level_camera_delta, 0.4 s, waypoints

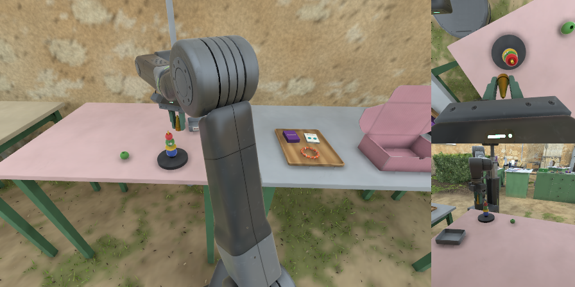R -141 366 610, 0 100 0, -94 1 35, 25. Base. Camera 510, 0 59 80, 100 0 0

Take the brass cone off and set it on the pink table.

R527547523500556500489 B500500500
